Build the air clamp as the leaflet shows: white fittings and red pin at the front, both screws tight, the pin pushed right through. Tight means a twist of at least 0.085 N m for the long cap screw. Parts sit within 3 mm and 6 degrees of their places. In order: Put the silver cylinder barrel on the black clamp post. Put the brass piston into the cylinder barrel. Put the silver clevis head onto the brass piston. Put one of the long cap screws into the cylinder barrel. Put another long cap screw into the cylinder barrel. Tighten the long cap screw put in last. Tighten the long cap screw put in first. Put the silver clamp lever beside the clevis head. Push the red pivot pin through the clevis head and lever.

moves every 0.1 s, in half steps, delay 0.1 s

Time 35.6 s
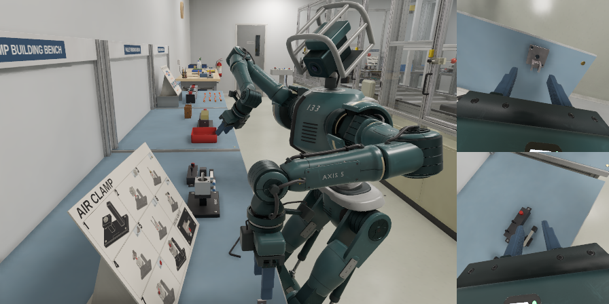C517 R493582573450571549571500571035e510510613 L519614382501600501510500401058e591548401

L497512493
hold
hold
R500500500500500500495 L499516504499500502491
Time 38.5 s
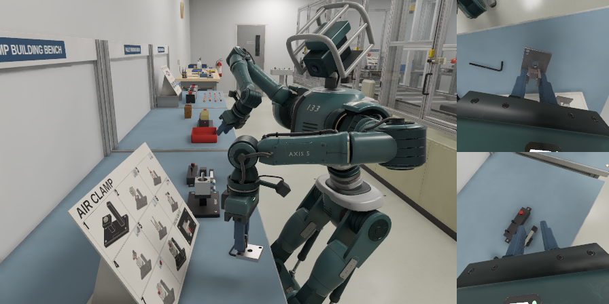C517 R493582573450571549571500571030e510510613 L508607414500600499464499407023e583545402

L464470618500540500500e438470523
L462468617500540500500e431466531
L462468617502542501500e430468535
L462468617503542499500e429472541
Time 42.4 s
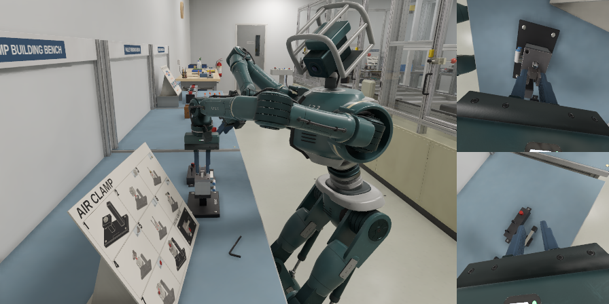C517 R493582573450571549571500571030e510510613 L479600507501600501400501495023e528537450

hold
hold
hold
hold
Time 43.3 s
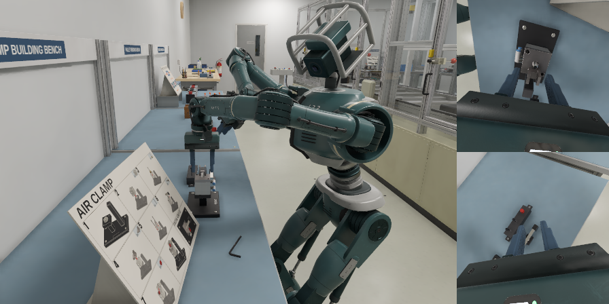C517 R490585571453576544567499574030e510513616 L479599507501600501400501495050e528536450

R413572461464460449500 L531444444e537464448
R416568460470460448500 L547466416e553476422
R423566465474462449500 L555488404
R441566472479470457500 L558500399
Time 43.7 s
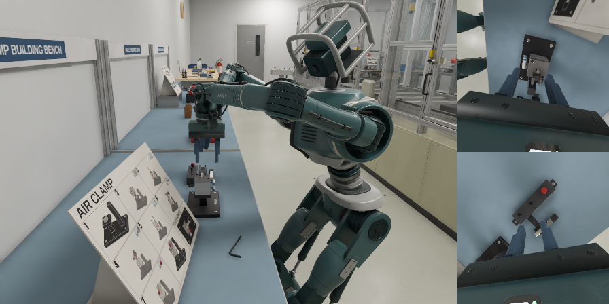C517 R472600563477596513545499589030e506529626 L485588497500600501400500495050e535530440

R466560482485478468500 L557502398
R485538490492488483500 L558502397e580508421
L561502396498500499500e584508429
L561502396e588516434
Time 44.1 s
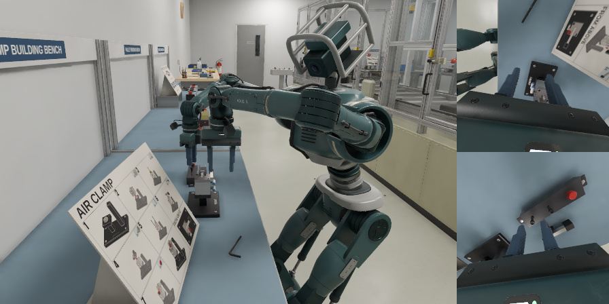C517 R464612560501600500529500596030e500538623 L497588475500600502400500495050e550532422

L559502398e591522441
L558504397498500499500e594526447
L558502397
L559502398
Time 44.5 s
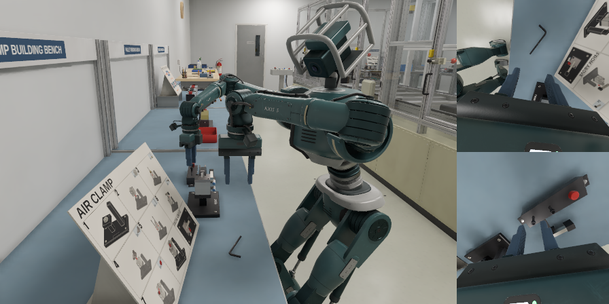C517 R463611559500600500529500596030e500538623 L510589453500600501400500495050e570536408

L558502399
L556502400497500501500
L554502406
L533502440
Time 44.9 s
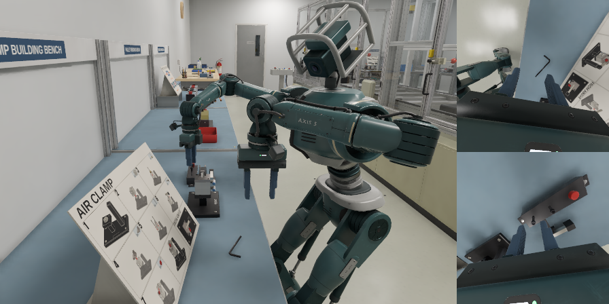C517 R463612559500600500529500596030e500538623 L522589432500600501400500495050e590544402

L512500479
L498500499
hold
hold
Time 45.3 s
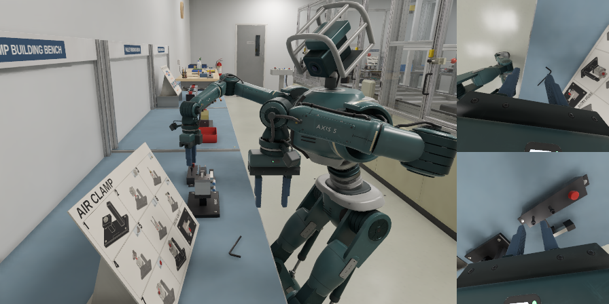C517 R463612560500600500529500596030e500538623 L526589424500600500400500495050e596547401

R500500500
R499506502500498500494
R499516502
R501524503
R500524500
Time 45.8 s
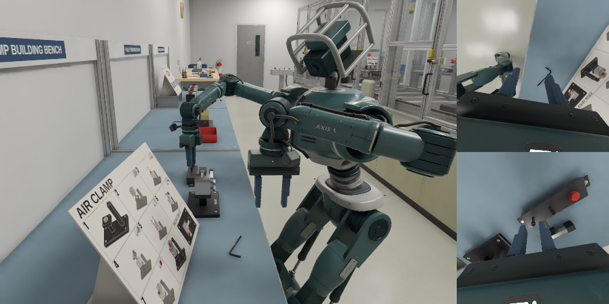C517 R463613560500600500528500596024e500539623 L526589424500600500400500495050e596547401

R500518500
hold
R500502500
hold
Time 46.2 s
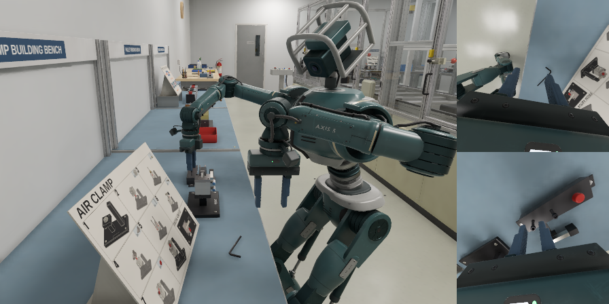C517 R463617560500600500528500596024e499541622 L526589424500600500400500495050e596547401

hold
hold
R500500500500500500476
hold
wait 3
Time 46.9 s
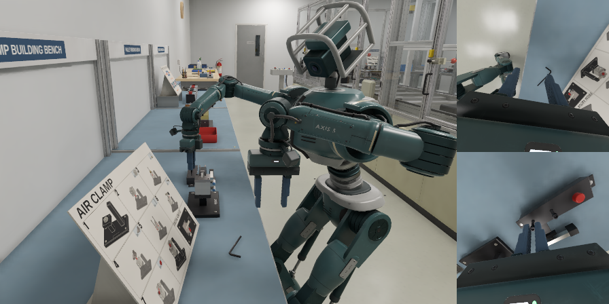C517 R463617560500600500528500596009e499541622 L526589424500600500400500495050e596547401

hold
R500496500
R500482500
R500464500e506478499
R500450500
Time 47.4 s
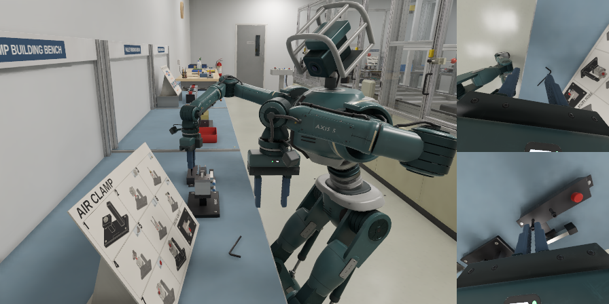C517 R463614560500600500529500596009e499540623 L526589424500600500400500495050e596547401

R502438497
R510422485501494498500
R522412467503488499500
R540426440502486501500
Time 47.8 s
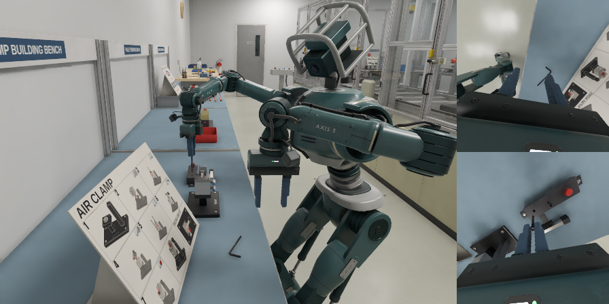C517 R465600558500600500526500597009e501534623 L526589424500600500400500495050e596547401

R553446418500486500500
R561460406500484500500
R563464403500484500500e490466428
R562466404500486500500e495466425
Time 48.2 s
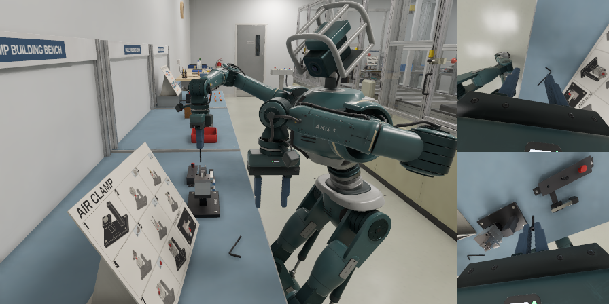C517 R476588540500600501515499599009e500527613 L526589424500600500400500495050e596547401

R560466403498486499500e499468420
R551472399498484499500
R537480392498484499500
R510496393500486500500
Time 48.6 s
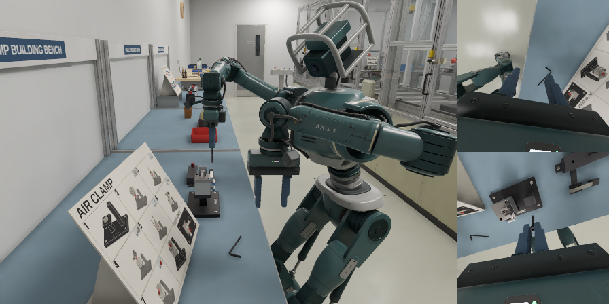C517 R487581519500600501504499600009e499520595 L526589424500600500400500495050e596547401

R487512402500488500500
R478526425497490501500
R481532449497492501500
R488522475
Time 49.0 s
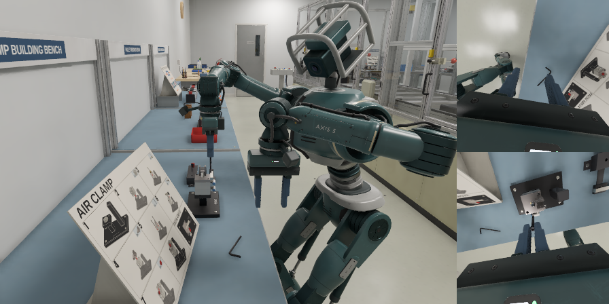C517 R485585500500600500496500600009e498523575 L526590424500600500400500495050e596547401

hold
R497502501
hold
hold
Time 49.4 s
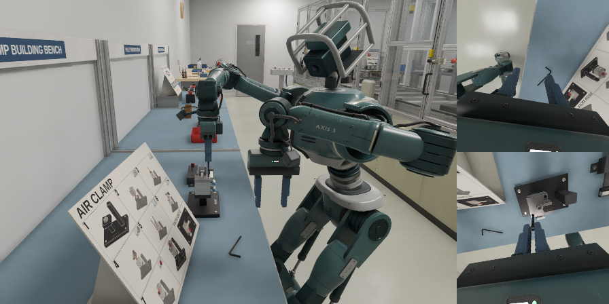C517 R484587498500600500495500600009e498525572 L526589424500600500400500495050e596547401

hold
R499502502
R497504501
R498506499
R498506499
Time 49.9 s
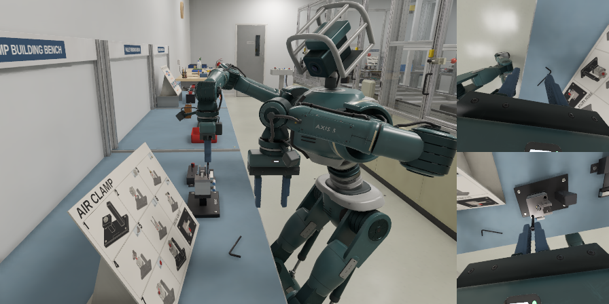C517 R484587498500600500495500600009e498526572 L526589424500600500400500495050e596547401

R500510500
R500514500
R500516500
R499514502
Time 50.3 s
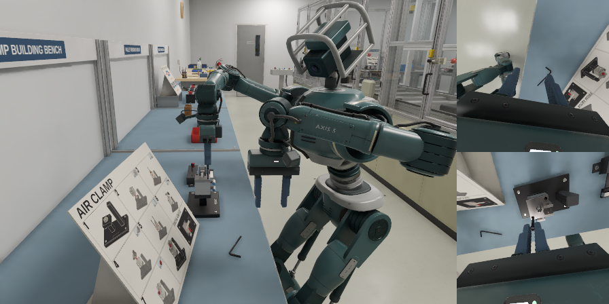C517 R484590498500600500495500600009e497527572 L526589424500600500400500495050e596547401

R499510502
hold
hold
hold
R500512500
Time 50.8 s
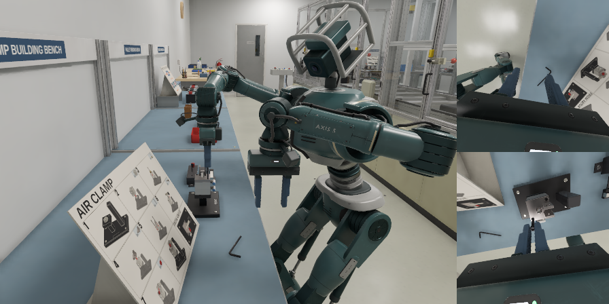C517 R484591498500600500495500600009e497528572 L526589424500600500400500495050e596547401

R500524500
R502530501
R502530501
R500530500
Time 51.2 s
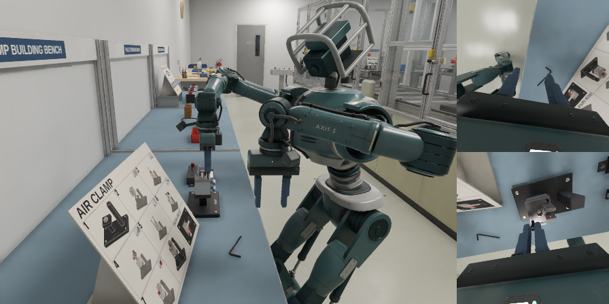C517 R484596499500600500495500600009e496529572 L526589424500600500400500495050e596547401

R498528499
R500520500
R500512500
R500506500
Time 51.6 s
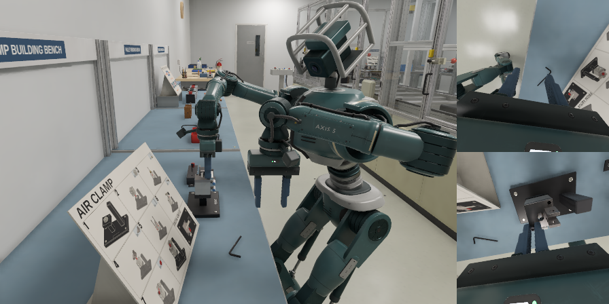C517 R484601498500600500495500600009e495532571 L526589424500600500400500495050e596547401

hold
hold
R500502500500540500500
R500502500500580500500
R500502500500596500500
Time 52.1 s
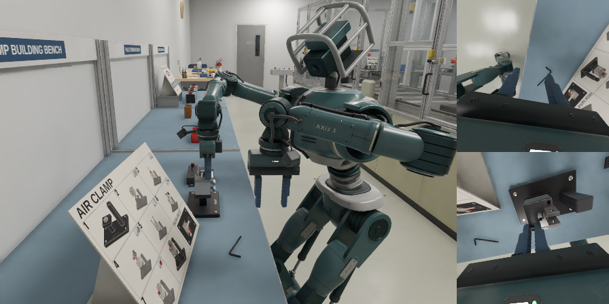C517 R484601498500600500505500600009e496532571 L526589424500600500400500495050e596547401

R500502500500598500500
R500502500500598500500e512476493
R500500500500598500500
R500500500500598500500
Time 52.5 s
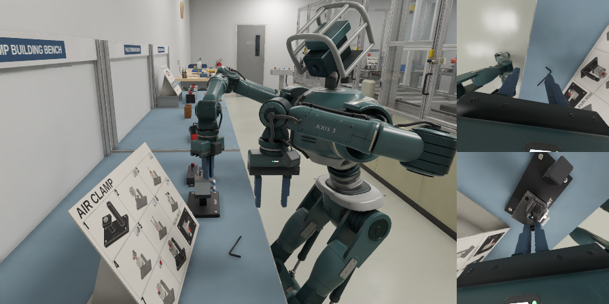C517 R484601499500600500569500572009e497528570 L526589424500600500400500495050e596547401

R500500500500592500500
R500500500500558500500
R500500500500522500500
hold
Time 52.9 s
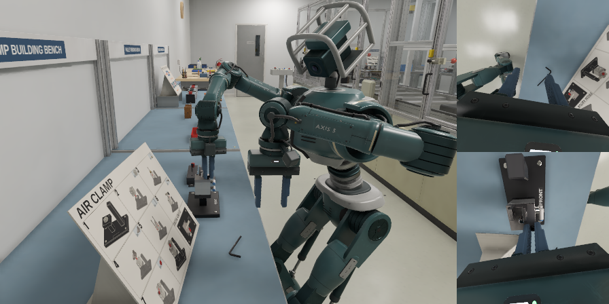C517 R484601499500600500598500521009e499524569 L526589424500600500400500495050e596547401

hold
R500500500500500500512
hold
hold
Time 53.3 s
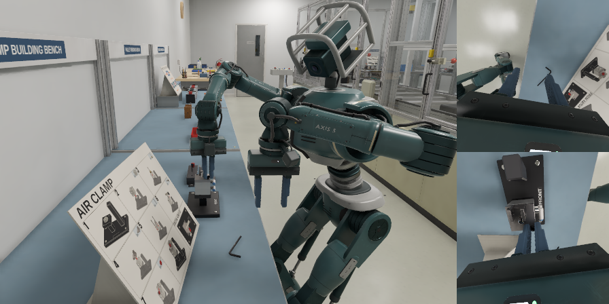C517 R484601499500600500598500519013e499524569 L526589424500600500400500495050e596547401

hold
R500494500
R500466500
R498436506500496500500
